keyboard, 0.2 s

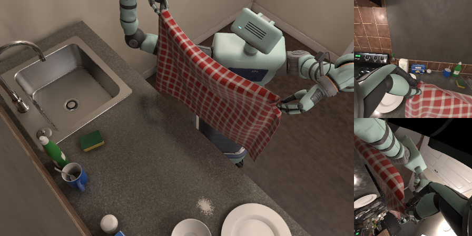R -42 706 880, 29 22 -93, 86 37 35, 0, tips 13 28 105, 18 38 104, 5 39 106. L 329 704 474, -66 70 28, 37 -3 93, 0, tips 13 -32 106, 18 -44 106, 4 -43 108. Camera 1159, 2 86 51, 100 -2 0

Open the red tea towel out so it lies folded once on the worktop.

-
